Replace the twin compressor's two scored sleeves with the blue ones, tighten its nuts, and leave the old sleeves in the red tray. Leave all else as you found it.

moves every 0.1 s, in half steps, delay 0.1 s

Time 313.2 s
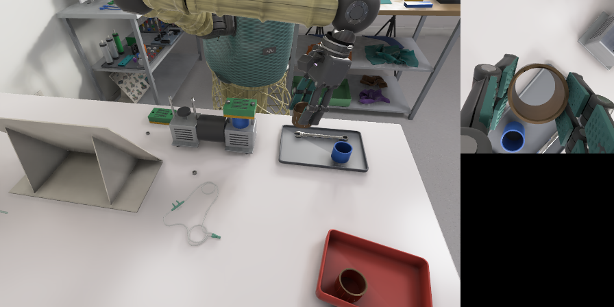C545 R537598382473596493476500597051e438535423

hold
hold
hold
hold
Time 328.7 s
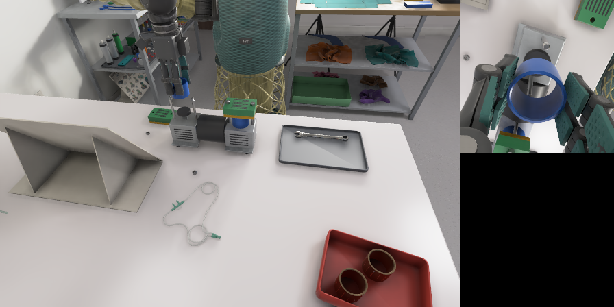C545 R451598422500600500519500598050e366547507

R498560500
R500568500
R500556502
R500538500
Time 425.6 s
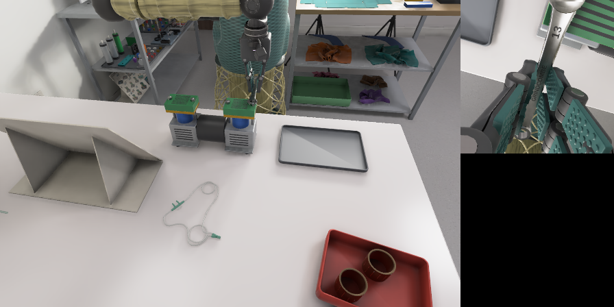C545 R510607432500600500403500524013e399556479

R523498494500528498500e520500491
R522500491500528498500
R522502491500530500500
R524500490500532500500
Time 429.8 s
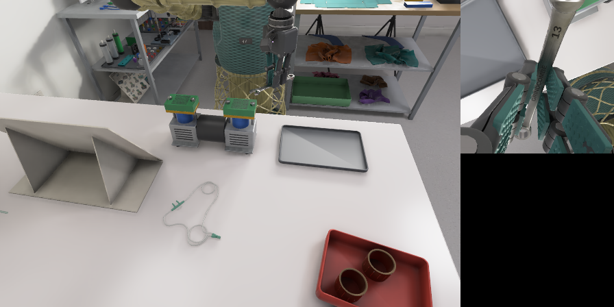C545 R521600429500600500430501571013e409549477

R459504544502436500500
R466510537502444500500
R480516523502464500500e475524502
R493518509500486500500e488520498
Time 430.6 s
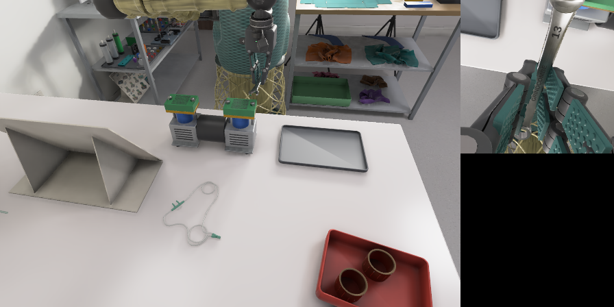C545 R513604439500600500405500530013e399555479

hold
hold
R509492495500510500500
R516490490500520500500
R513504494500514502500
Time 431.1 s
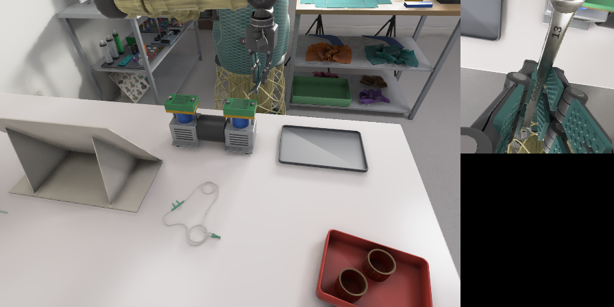C545 R514602437500600500407500537013e401553479

R505520497
R497516491
R497506483
R499498482
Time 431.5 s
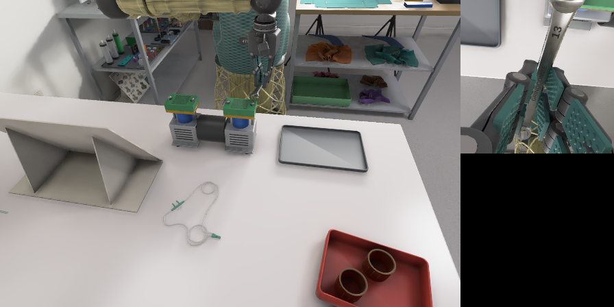C545 R514605435500600500408500539013e402554478

R498498486
R499500492
hold
hold
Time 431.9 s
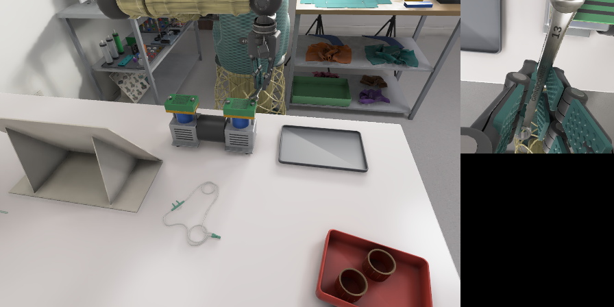C545 R514606433500600500408500539013e402555477

R500498500
R500498500500502500500
R509498497500510500500
R515498494500518500500
R520500491500522500500
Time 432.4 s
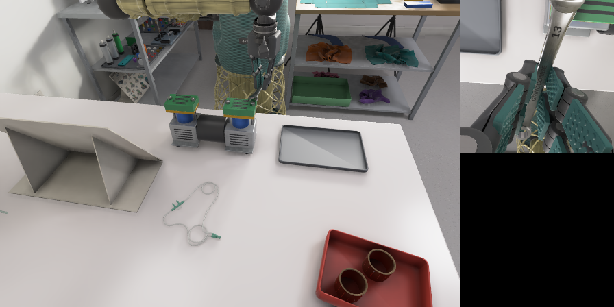C545 R515605433500600500410500544013e404554477

R517500493500522500500
R513500494500518500500
R509498495500512500500
hold
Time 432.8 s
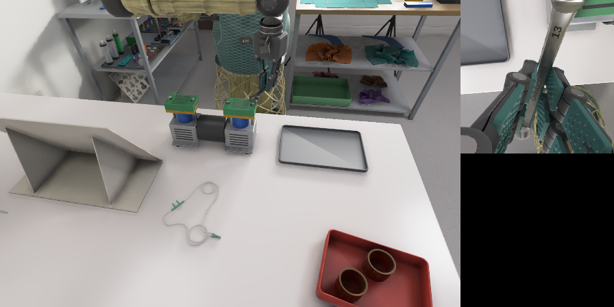C545 R518605431500600500417499556013e407553476

hold
hold
hold
R509500493500514500500
R518500487500528500500
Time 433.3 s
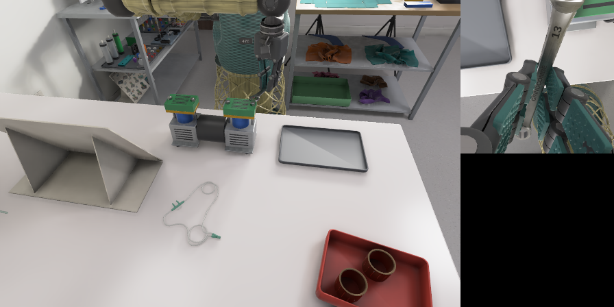C545 R519605431500600500419500558013e408552476

R523500483500532500500
R521498481498532500500
R519498481498532500500e521498493
R520498479498532500500
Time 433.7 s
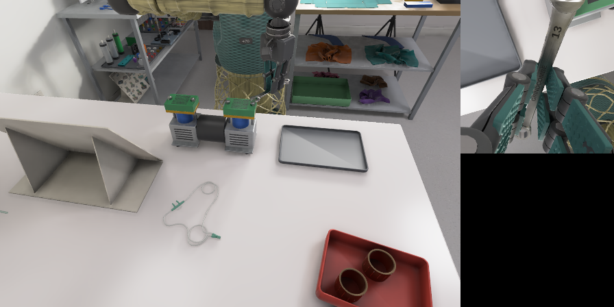C545 R523605427500600500435500576013e414551474

R518500478500532500500
R514498478500530500500
R510500485498522500500
R505500491498512500500
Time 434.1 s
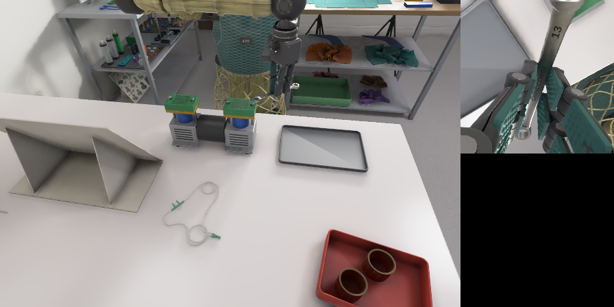C545 R527605422500600501455499589013e418550473

hold
hold
R500498500500500500500
hold
R502498498500502500500
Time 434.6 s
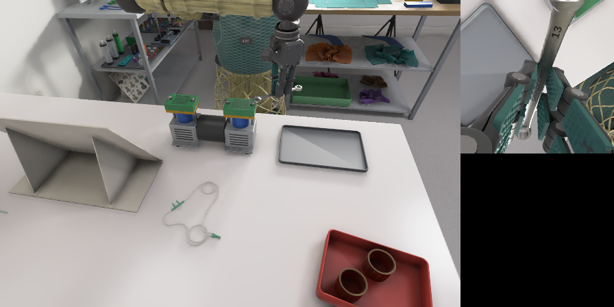C545 R527605421500600500458500591013e418549473

R505500491500512500500
R509500483500524500500
R509500479500528500500
R507500479500528500500
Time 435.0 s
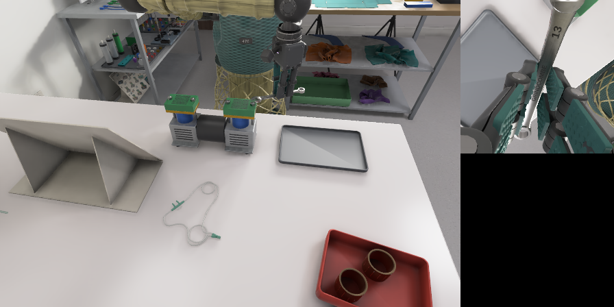C545 R529605418500600500471500596013e421549472

R506498477500528500500
R507498479498526500500
R516498490498516500500
R523494506
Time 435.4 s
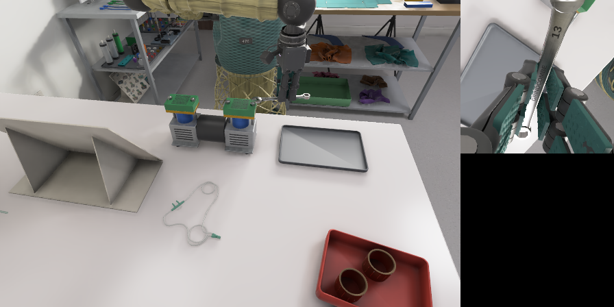C545 R531605414500600500489500599013e425548472

R522478512500498500500
R512466516500490500500
R489474529500466500500
R467490543500442500500
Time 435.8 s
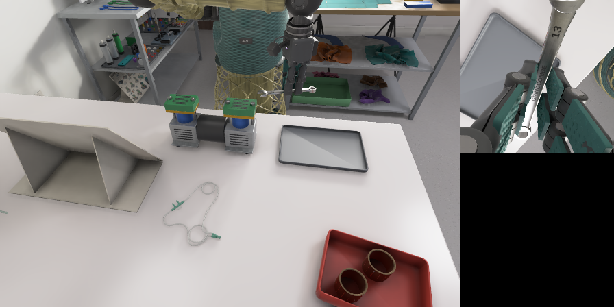C545 R533600418500600500477500597013e425545473

R456498550502432500500
R455500552502432500500
R459500552502430500500e444520511
R460500550502432502500e448524510
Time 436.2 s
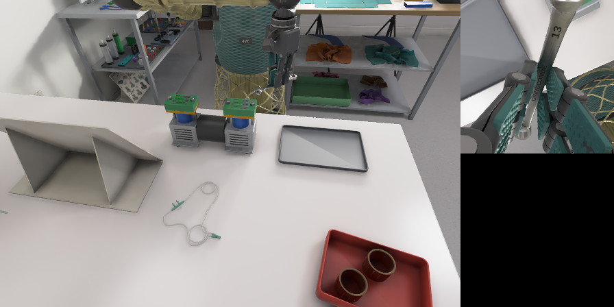C545 R523600429500600500432501573013e412549476

R460504546502436502500
R468510539502446500500
R480514525502466500500
R492516511500486500500
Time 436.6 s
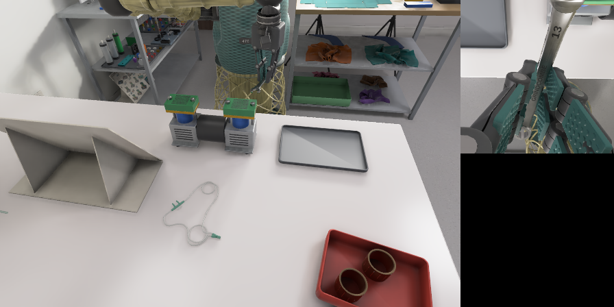C545 R516602437500600500409500542013e403553478

R500512502
hold
R500500500
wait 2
R496504497
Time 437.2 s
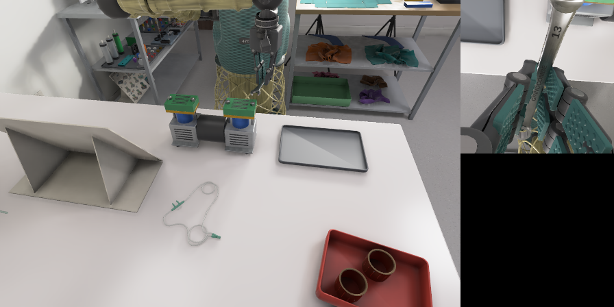C545 R516604438500600500409500540013e402554478

R491510495
R493510495
R498506498
R501502492
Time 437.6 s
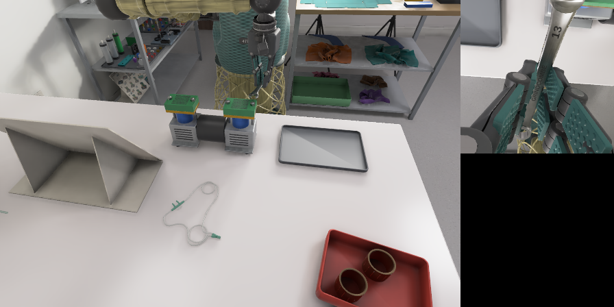C545 R515606437500600500409500541013e401555478

R499500484
R497498481
R498498486
R499498492
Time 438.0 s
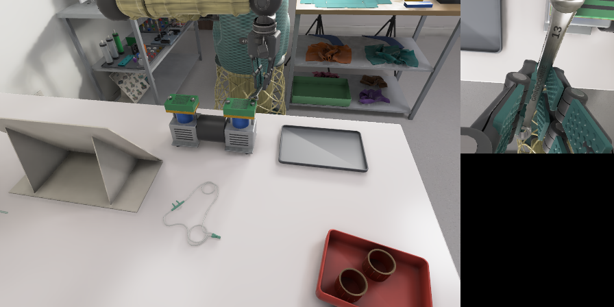C545 R514606433500600500409500540013e402555477

R501500496500500502500
R500500500
hold
hold
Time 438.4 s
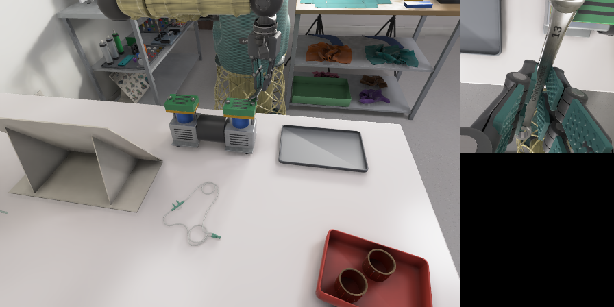C545 R514606433499600500409500540013e403555477

R500498500
R504498499500504500500
R511498496500514500500
R517500493500520500500
R520500491500522500500
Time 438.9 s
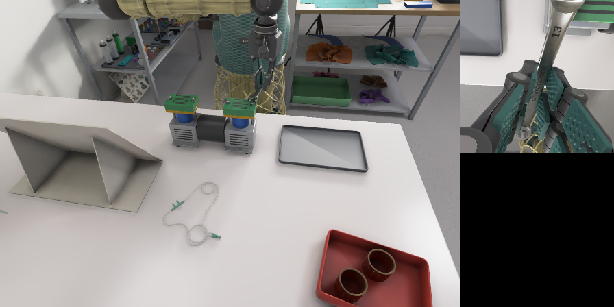C545 R516605432500600500412500547013e405554476

R515500492500520500500
R511498494500514500500
R507498497498508498500
R502500500
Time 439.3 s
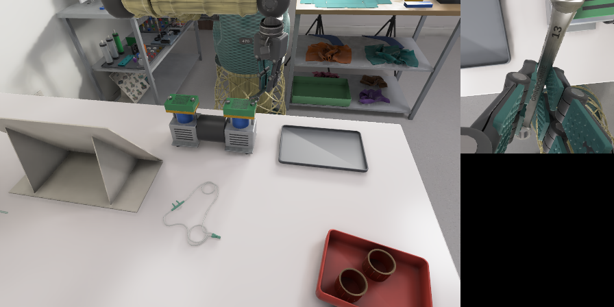C545 R519605430500600500418500558013e407553476

R500500502500500500500
hold
hold
R509500493500514500500
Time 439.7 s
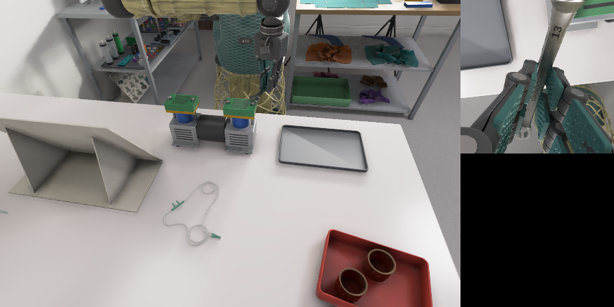C545 R519606430500600500419500558013e407553476

R518498487500528500500
R523498483500532500500
R521498481500532500500
R517498480500532500500e524498492
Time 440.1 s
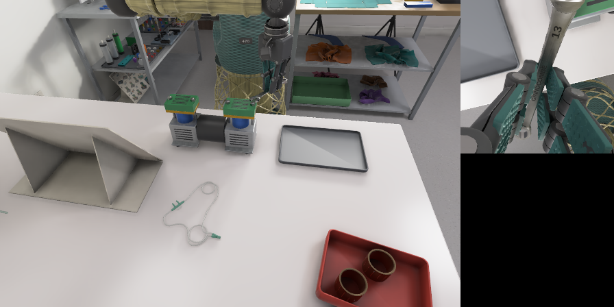C545 R522606428500600501432500573013e412551474

R518500478498530500500
R518500478498530500500
R515498480500530500500
R510498485500522500500
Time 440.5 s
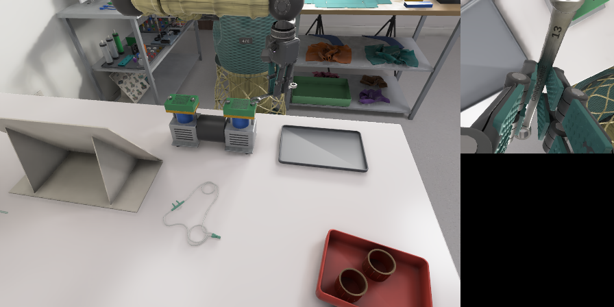C545 R526605423500600500451500587013e417551473

R505500491498514500500
R501498496
hold
hold
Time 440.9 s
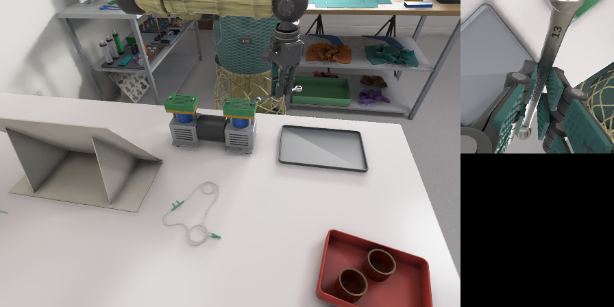C545 R527605421500600500459500591013e418550473

hold
R510472500500504500500
R527450496500508500500
R558468493500518500500
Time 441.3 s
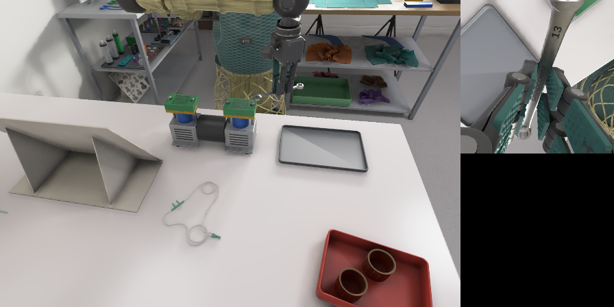C545 R530600420500600500461500592013e421547473

R585506487500528500500
R585546485500532502500
R575572489500534500500
R564588490498534498500
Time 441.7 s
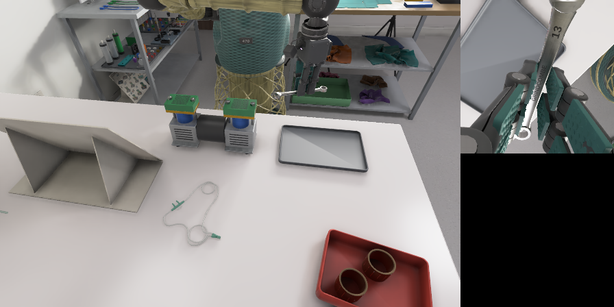C545 R547608418499600501484499599013e438549469

R560594489498534498500
R560594491498532500500
R560592491498532500500
R552594492498530500500
